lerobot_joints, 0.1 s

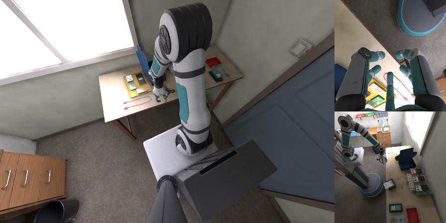R joints 1 22 127 -11 32 -71, 467 -30 968, -2 -10 -99, 17 98 -11, 50, tips 0 -33 147, 31 -10 147, 20 26 146, -19 26 146, -31 -10 147. Torso joints 766. Base. Camera -1 158 1692, 42 -21 -89, -44 -90 0
{"j1.pos": 0.5, "j2.pos": 22.2, "j3.pos": 126.8, "j4.pos": -11.2, "j5.pos": 32.4, "j6.pos": -71.0, "grip.pos": 31, "thumb_x.pos": 0.0, "thumb_y.pos": -32.7, "thumb_z.pos": 146.5, "index_x.pos": 31.2, "index_y.pos": -10.2, "index_z.pos": 146.7, "middle_x.pos": 19.6, "middle_y.pos": 26.4, "middle_z.pos": 146.2, "ring_x.pos": -19.4, "ring_y.pos": 26.3, "ring_z.pos": 146.2, "little_x.pos": -31.2, "little_y.pos": -10.0, "little_z.pos": 146.7, "t1.pos": 765.5, "forward.pos": 0.0, "left.pos": 0.0, "turn_left.pos": 0.0}

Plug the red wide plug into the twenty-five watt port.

{"j1.pos": 0.5, "j2.pos": 22.2, "j3.pos": 126.8, "j4.pos": -11.2, "j5.pos": 32.5, "j6.pos": -71.0, "grip.pos": 31, "thumb_x.pos": 0.0, "thumb_y.pos": -33.1, "thumb_z.pos": 146.4, "index_x.pos": 31.3, "index_y.pos": -10.3, "index_z.pos": 146.7, "middle_x.pos": 19.6, "middle_y.pos": 26.9, "middle_z.pos": 146.1, "ring_x.pos": -19.6, "ring_y.pos": 26.3, "ring_z.pos": 146.2, "little_x.pos": -31.3, "little_y.pos": -10.0, "little_z.pos": 146.6, "t1.pos": 765.5, "forward.pos": 23.7, "left.pos": 57.1, "turn_left.pos": 0.0}
